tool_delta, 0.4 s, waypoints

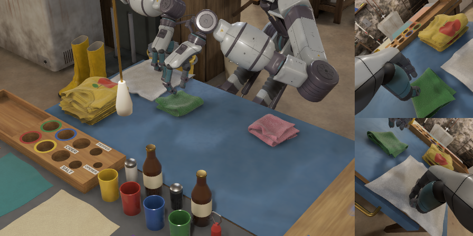R -83 983 1880, 0 100 0, -52 0 -85, 0, tips 21 51 152, 30 68 153, 6 68 154. L -27 910 1595, -1 100 -2, 80 2 60, 27, tips 21 -34 153, 30 -82 154, 6 -82 154. Base. Camera 1805, -2 55 84, 100 3 0

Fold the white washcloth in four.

R498503478500500500513t500490502i500506502m500505501 L511498500500500500499t500500500i500500500m500500500
